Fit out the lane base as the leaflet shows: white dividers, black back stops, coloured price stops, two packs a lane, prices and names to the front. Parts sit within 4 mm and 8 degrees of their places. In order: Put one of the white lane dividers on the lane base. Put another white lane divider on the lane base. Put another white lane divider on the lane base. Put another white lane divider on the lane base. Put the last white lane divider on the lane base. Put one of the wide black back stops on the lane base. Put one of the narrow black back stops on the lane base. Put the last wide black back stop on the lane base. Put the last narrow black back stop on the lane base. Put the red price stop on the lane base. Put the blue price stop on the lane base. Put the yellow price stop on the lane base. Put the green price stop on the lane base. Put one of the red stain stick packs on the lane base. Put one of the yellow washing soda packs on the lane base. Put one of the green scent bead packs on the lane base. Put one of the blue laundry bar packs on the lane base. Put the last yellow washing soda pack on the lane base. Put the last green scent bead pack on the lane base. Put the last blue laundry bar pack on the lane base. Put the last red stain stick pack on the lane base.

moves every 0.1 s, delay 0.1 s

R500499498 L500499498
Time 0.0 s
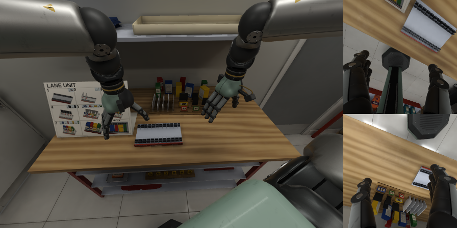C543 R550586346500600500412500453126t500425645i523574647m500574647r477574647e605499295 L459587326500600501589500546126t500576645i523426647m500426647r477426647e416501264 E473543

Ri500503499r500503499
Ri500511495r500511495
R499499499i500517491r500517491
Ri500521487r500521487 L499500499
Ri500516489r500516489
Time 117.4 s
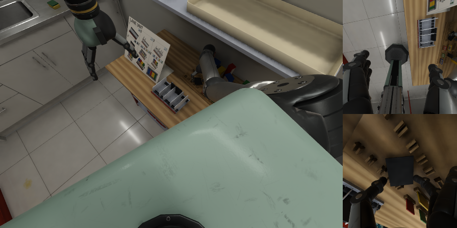C566 R553694404492599489599508507059t500461645i523603629m500537647r477603629e545611324 L452578329500600501585500552126t500576645i523426647m500426647r477426647e414492264 E469566

hold
R500500498
Rt500504500m500496500
Rt500505500m500495500
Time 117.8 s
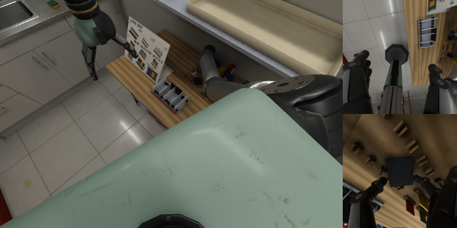C566 R553695404492599489599508507059t500461645i523603629m500537647r477603629e545611324 L452578329500600501585500552126t500576645i523426647m500426647r477426647e414492264 E469566

Rt500505500m500495500
Rt500505500m500495500
Rt500505500m500495500
Rt500505500m500495500
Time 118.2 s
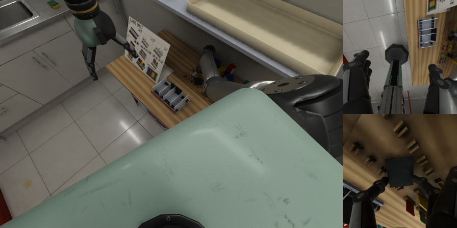C566 R553695404492599489599508507046t500467645i523603629m500531647r477603629e546611324 L452578329500600501585500552126t500576645i523426647m500426647r477426647e414492264 E469566

Rt500505500m500495500
Rt500505500m500494500
R500499498t500505500m500494500
R500500498t500506500m500494500
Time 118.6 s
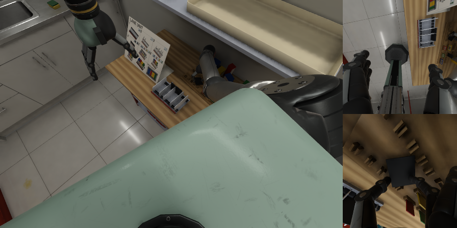C566 R553695404492599489599508507035t500472645i523603629m500525647r477603629e546611324 L452578329500600501585500552126t500576645i523426647m500426647r477426647e414492264 E469566

Rt500500499m500494500
R500500498t500499500m500494500
Rm500494500
Rm500494500
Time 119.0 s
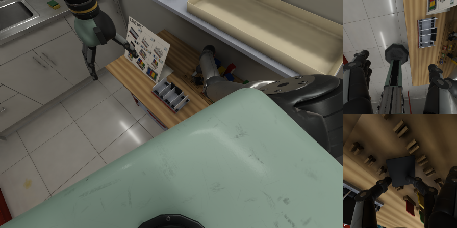C566 R553695404492599490599508507029t500472645i523603629m500519647r477603629e546611325 L452578329500600501585500552126t500576645i523426647m500426647r477426647e414492264 E469566

Rm500494500
R499500498m500494500
Rm500494500
R499500498m500494500
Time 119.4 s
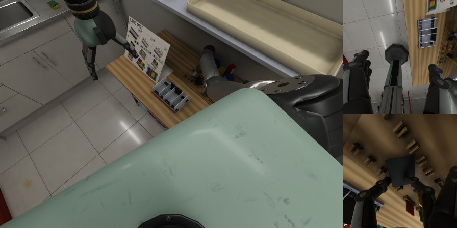C566 R553695405492599490599508507025t500471645i523603629m500514647r477603629e546611325 L452578329500600501585500552126t500576645i523426647m500426647r477426647e414492264 E469566

Rm500493500
Rm500493499
R499500497t500501500m500495499
R499500497t500505498i500499501m500492496r500499501
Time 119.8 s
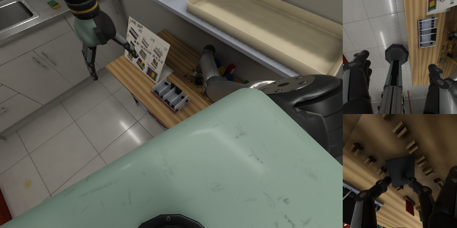C566 R553695405492599490599508507019t500471645i523603629m500508647r477603629e545611325 L452578329500600501585500552126t500576645i523426647m500426647r477426647e414492264 E469566

Rt500507498i500497503m500492496r500497503
Ri500496504m500493497r500495504
Rt500505499i500495504r500495504
Rt500505499i500496504m500496498r500496503
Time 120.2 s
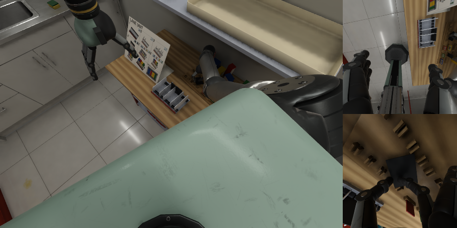C566 R553695404492599489599508507006t500477644i523598633m500500643r477598633e546611324 L452578329500600501585500552126t500576645i523426647m500426647r477426647e414492263 E469566

Rt500505499i500497503m500495498r500494505
Rt500505499i500498502m500495498r500494505
Rt500505499i500497502m500494498r500493505
Rt500505499i500496503m500494498r500497502
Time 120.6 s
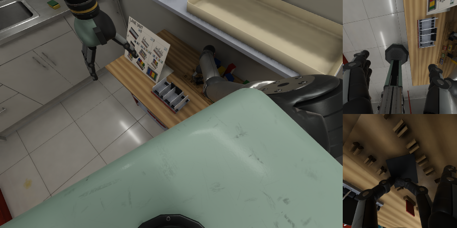C566 R553695404492599489599508507000t500481643i523594637m500496642r477592638e545611324 L452578329500600501585500552126t500576645i523426647m500426647r477426647e414492264 E469566

Rt500506499i500496502m500494497r500499501
Ri500495503m500494497r500497502
hold
Rt500504499i500493504m500496498
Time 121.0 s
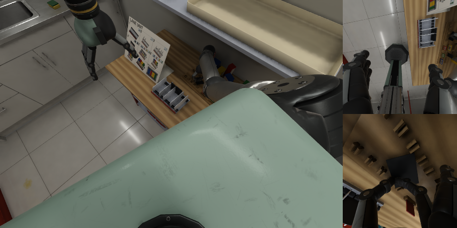C566 R553695404492599489599508507000t500482643i523588640m500496642r477589640e546611324 L452578329500600501585500552126t500576645i523426647m500426647r477426647e414492264 E469566

Rt500498500i500493504m500505502r500497502
R500496498t500499501i500515489m500506503r500514489
R500493498t500501501i500514491m500502502r500511492
R499490498t500503500i500509494m500498500r500508494
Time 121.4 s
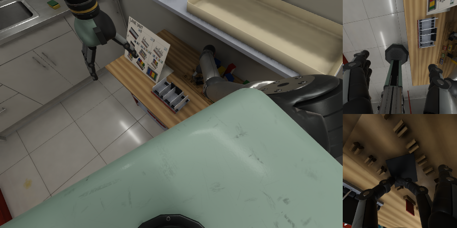C566 R553694404492599490599508507002t500481644i523596635m500500645r477596635e545611324 L452578329500600501585500552126t500576645i523426647m500426647r477426647e414492264 E469566

R499489498t500507498m500491496r500499501
R499487498t500500501i500506495m500505502r500505495
R498486495500498500500t500502501
R495485487501493500500t500503501
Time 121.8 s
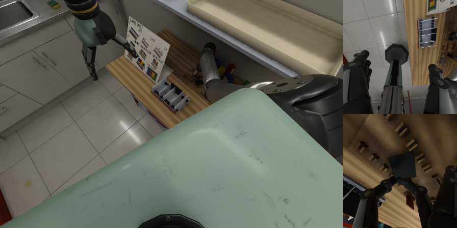C566 R553689404493599490599508508001t500483645i523601631m500501646r477598633e545613322 L452578329500600501585500552126t500576645i523426647m500426647r477426647e414492263 E469566

R489484477502487501500t500504500i500502498
R482483463503479501500t500505500
R476483453504472501500t500505500
R471484448504468502500t500505500
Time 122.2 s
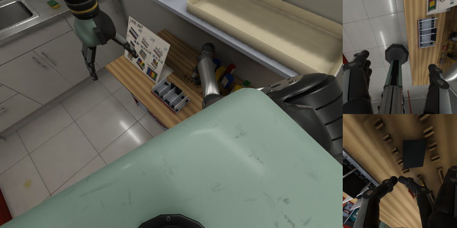C566 R546682390495600493592508538000t500487645i523601631m500504647r477598633e545625303 L452578329500600501585500552126t500576645i523426647m500426647r477426647e414492263 E469566

R469485449504467502500t500505500
R467487451504466501500t500505500
R465489455504466501500t500503499i500502498m500495498r500504496
R463491459504466501500t500503498i500499500m500493497r500502498
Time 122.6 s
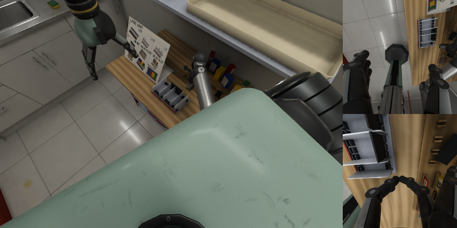C566 R531677370496600497563504578000t500491645i523600631m500505647r477598633e545632283 L452578329500600501585500552126t500576645i523426647m500426647r477426647e414492264 E469566

R460493462503466501500t500503498i500498502r500501500
R458495467502466500500i500498502r500499500
R455498470502466500500
R454501476501467500500i500499500r500497502
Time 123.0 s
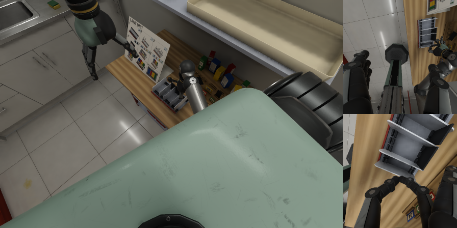C566 R513675356498600500516500599000t500490645i523597634m500504647r477596634e544634271 L452578329500600501585500552126t500576645i523426647m500426647r477426647e414492264 E469566

R453505479500467500500r500495503
R452509482501466500500i500499501r500496503
R454514483502467501500i500495503m500495498r500496503
R456519484503467502500
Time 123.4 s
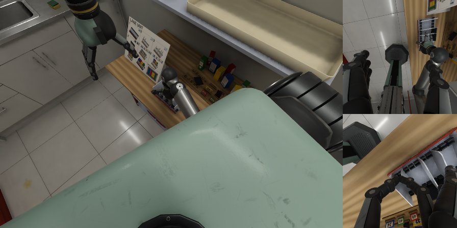C566 R493680348499600500466499594000t500490645i523595635m500504647r477592637e540633271 L452578329500600501585500552126t500576645i523426647m500426647r477426647e415492264 E469566

R460524485504469502500t500503499i500498501
R469526489504475502500i500499501
R479526492503482502500
R488521495502490502500
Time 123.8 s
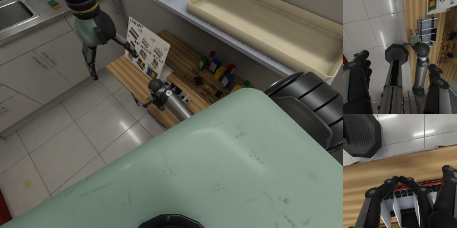C566 R479691343497600504433495574000t500490645i523592638m500504647r477591638e540633273 L452578329500600501585500552126t500576645i523426647m500426647r477426647e415492264 E469566

R495515497501496501500m500496498
R500507499501499501500t500502499
hold
hold
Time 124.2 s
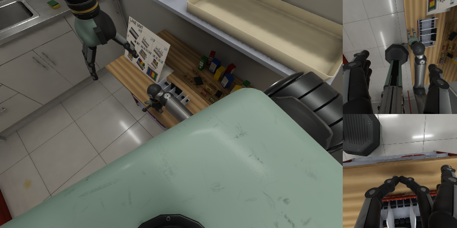C566 R478695343495600505430493571000t500490645i523591638m500504647r477591638e541633273 L452578329500600501585500552126t500576645i523426647m500426647r477426647e415492264 E469566

R500499499t500502498
hold
hold
R500500500
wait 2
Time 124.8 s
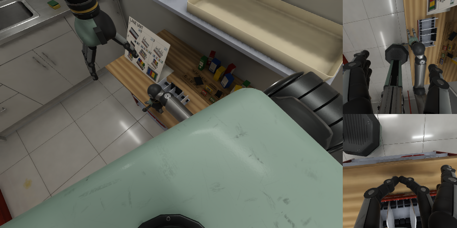C566 R477695343495600505430493571000t500490644i523591638m500504646r477591638e541633273 L452578329500600501585500552126t500576645i523426647m500426647r477426647e415492264 E469566

R500499499
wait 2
R502494501t500502499i500501499m500498498r500501499
R505488503500500499500t500498500i500506496m500504500r500506496
R511482508501500498500t500493500i500510492m500510500r500510492
R517478514502500497500t500492501i500510492m500511501r500510492
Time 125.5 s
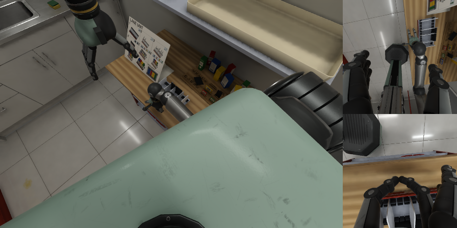C566 R479692344496600505430493571000t500489644i523595636m500506646r477594636e541633273 L452578329500600501585500552126t500576645i523426647m500426647r477426647e415492264 E469566

R521475522502500495500t500494501i500505496r500507494
R523473530502501495500
R520477537503501495500t500499500i500504497
R515484541502500494500
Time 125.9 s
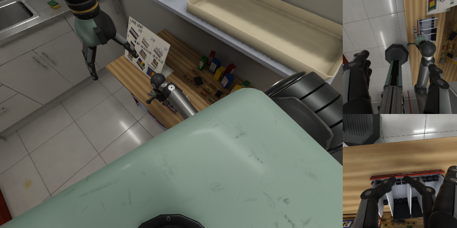C566 R488681356502600509430495572015t500483645i523601631m500516647r477602629e541632281 L452578329500600501585500552126t500576645i523426647m500426647r477426647e414492264 E469566

R510492544502500494500
R506497545502500495500t500501500m500499500
R503502540502500496500
R500504530502500497500
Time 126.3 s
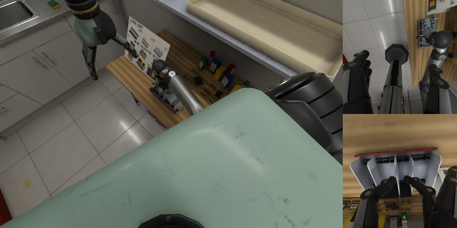C566 R492679375510599511430499572015t500483645i523601630m500516647r477602629e538627297 L452578329500600501585500552126t500576645i523426647m500426647r477426647e415492264 E469566

R500505519
R500504510
R500502504
hold
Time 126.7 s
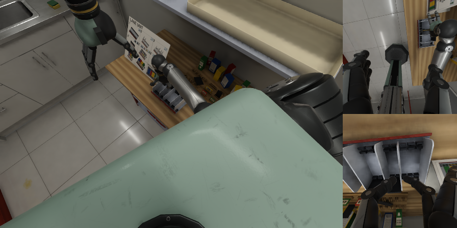C566 R492681383512599512430500572014t500483645i523601630m500515647r477602629e537625302 L452578329500600501585500552126t500576645i523426647m500426647r477426647e414492264 E469566

hold
R500500498500500499500
hold
R500502499
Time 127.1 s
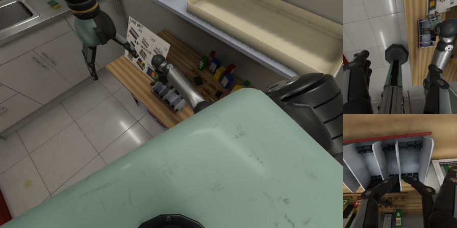C566 R492681383513598512430500572014t500483645i523601630m500515647r477602629e537625303 L452578329500600501585500552126t500576645i523426647m500426647r477426647e414492264 E469566

R500507499
R500511498t500503500m500496500
R499512498501499500500t500505500m500494500
R500510498
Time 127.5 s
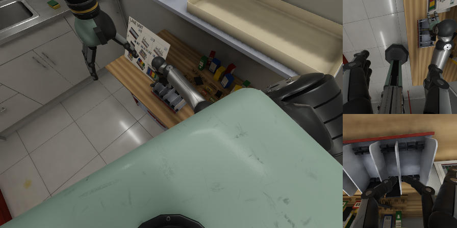C566 R492686383513598512430500571009t500485645i523601630m500512647r477602629e538625303 L452578329500600501585500552126t500576645i523426647m500426647r477426647e414492264 E469566

Rt500505500m500494500
Rt500505500m500494500
Rt500505500
Rt500501500m500497499
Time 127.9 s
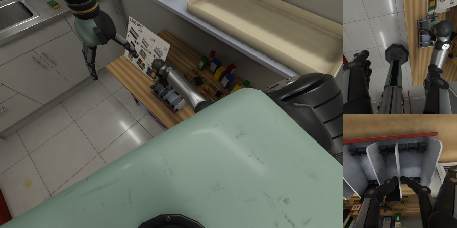C566 R492687383513598513430500571000t500490645i523601630m500508648r477602629e538625303 L452578329500600501585500552126t500576645i523426647m500426647r477426647e414492264 E469566

Rt500504498i500500499m500491496r500498502
R499499498t500508496i500497503m500485492r500496504
R498499498t500510495i500494505m500483491r500494505
R498499497i500493505r500494505
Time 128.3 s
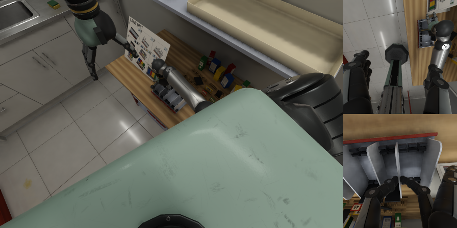C566 R492687383513598513430500571000t500490645i523598634m500506647r477599632e538625303 L452578329500600501585500552126t500576645i523426647m500426647r477426647e414492264 E469566

R498499497t500511495i500493505m500483492r500494505
Ri500493505r500494505
R499498498i500493504r500493505
hold
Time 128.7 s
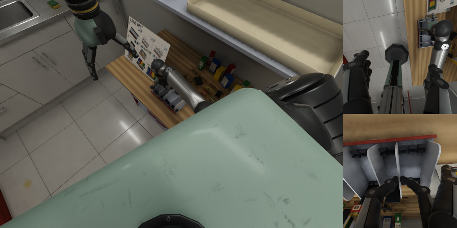C566 R491687382513598513430500571000t500491645i523589640m500506647r477592638e538625303 L452578329500600501585500552126t500576645i523426647m500426647r477426647e415492264 E469566

Ri500496502
Ri500495503r500496502
Ri500494503r500496502
Rr500496502
R501499498r500495502
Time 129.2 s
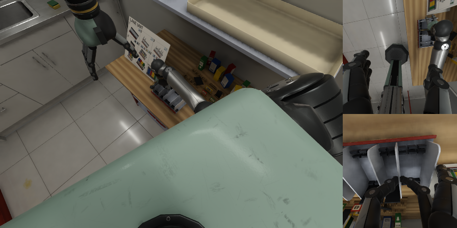C566 R491687382513598513430500571000t500491645i523581644m500506647r477585642e538625303 L452578329500600501585500552126t500576645i523426647m500426647r477426647e415492264 E469566

Ri500497501r500495502
Rr500495502
Rr500496502
hold
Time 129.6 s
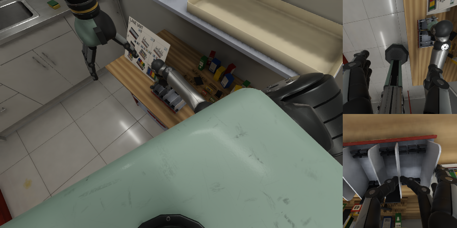C566 R491687382513598513430500571000t500491645i523578645m500506647r477580644e538625302 L452578329500600501585500552126t500576645i523426647m500426647r477426647e415492264 E469566

Rt500508497m500487494r500499501
R500498498t500503499m500496498r500501499
Rt500499500m500501500
R500498499
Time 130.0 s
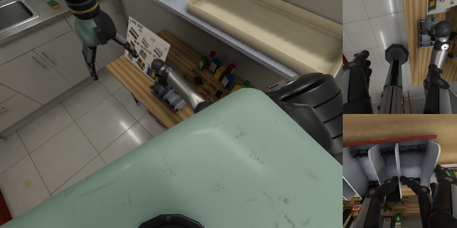C566 R491687382513598513430500571000t500490645i523577645m500507647r477579644e538625302 L452578329500600501585500552126t500576645i523426647m500426647r477426647e414492264 E469566

Rt500499500
Rt500499500m500500499r500501500
Rt500497499m500503499
R500498498t500493499i500508496m500508499r500508496
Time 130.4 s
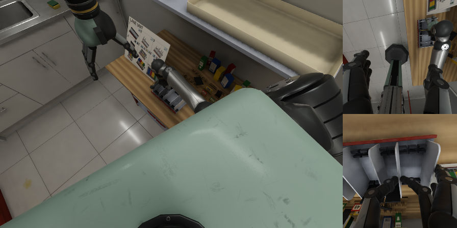C566 R492687382513598513430500571003t500488645i523577645m500508647r477580644e538625302 L452578329500600501585500552126t500576645i523426647m500426647r477426647e414492264 E469566

R500496498t500494500i500514492m500507500r500515492
R500492499t500497500i500514492m500504500r500516490
R500487499t500498500i500513491m500502500r500513491
R502483498500501500500t500496500i500510493m500505500r500505496
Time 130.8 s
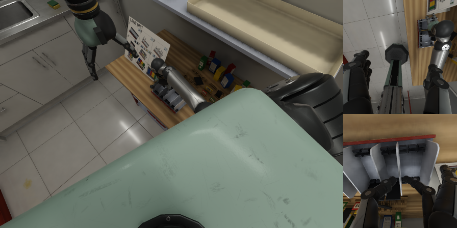C566 R491684382513598513430500571014t500483645i523592637m500515646r477595635e538625302 L452578329500600501585500552126t500576645i523426647m500426647r477426647e414492264 E469566

R507481497500502501500t500492500i500508494m500508500
R518482497499503503500t500490500m500511500r500504497
R531484499499505506500t500488500i500504497m500511500r500504496
R542489503497508507500t500488500i500503497m500512500
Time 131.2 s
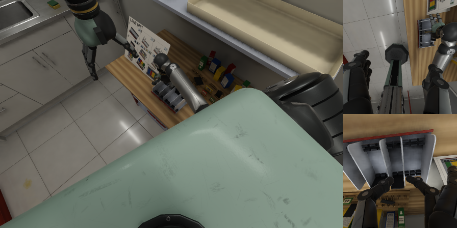C566 R499677381508599512433497574033t500474645i523600631m500525646r477600632e539628297 L452578329500600501585500552126t500576645i523426647m500426647r477426647e415492264 E469566

R546494509496510507500t500487500m500512500r500503497
R546499515495511507500t500487500m500512500
R545504520495511506500t500487500i500501500m500512500
R544507522495511506500t500487500i500500501m500512500
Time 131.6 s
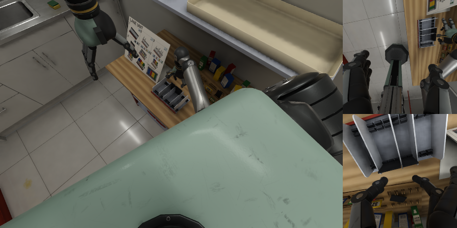C566 R519676388498600504446496584061t500460645i523603629m500539647r477602629e538627297 L452578329500600501585500552126t500576645i523426647m500426647r477426647e414492264 E469566

R545508522495511506500t500491500i500500501m500508500
R545509522496511506500
R544510522496511506500
R544511522496511506500i500501499
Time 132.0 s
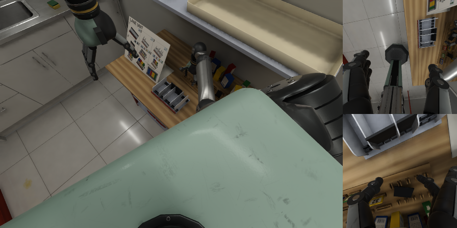C566 R538681397488599497461498592077t500452645i523601630m500546647r477602629e540622308 L452578329500600501585500552126t500576645i523426647m500426647r477426647e414492264 E469566

R541512522497510506500
R535511519497508505500
R527508514498506504500
R518507509499505503500
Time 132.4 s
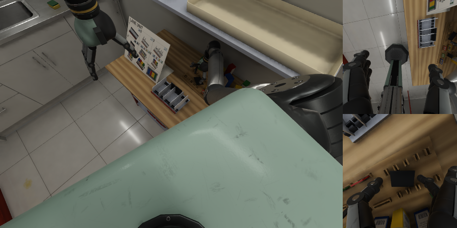C566 R553686406479598494473500596078t500451645i523601630m500547647r477602629e549614321 L452578329500600501585500552126t500576645i523426647m500426647r477426647e414492263 E469566

R510506504
R504502501500501500500
hold
R500498499
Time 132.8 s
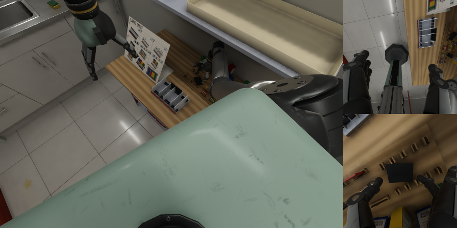C566 R556688408478597494476501597078t500451645i523601630m500547647r477602629e551611324 L452578329500600501585500552126t500576645i523426647m500426647r477426647e414492263 E469566

hold
R500499498
R499503496501501500500
R498508495502502500500
R498512496502501500500
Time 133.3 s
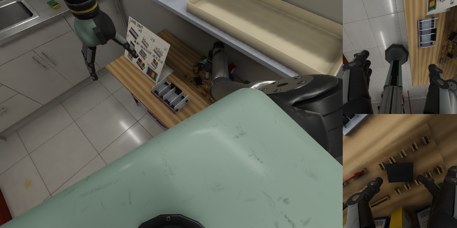C566 R556690407478597495477500597078t500451645i523601630m500547647r477602629e551612323 L452578329500600501585500552126t500576645i523426647m500426647r477426647e414492263 E469566

R499514497
R500514498
R500512499
R500506499
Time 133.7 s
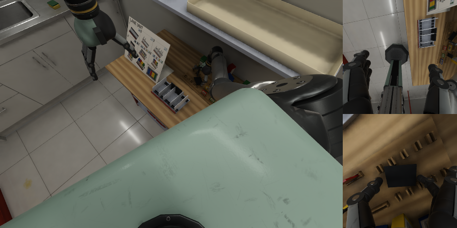C566 R556696407478597496477499597078t500451645i523601630m500547647r477602629e553611324 L452578329500600501585500552126t500576645i523426647m500426647r477426647e414492264 E469566

hold
hold
R499498497
Rt500502500m500498500
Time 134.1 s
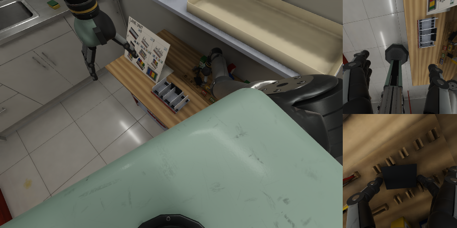C566 R556697407478597496477498597078t500451645i523601630m500547647r477602629e553611324 L452578329500600501585500552126t500576645i523426647m500426647r477426647e414492263 E469566

Rt500505500m500495500
R499498498
Rm500495500
Rt500499500i500501499m500497500
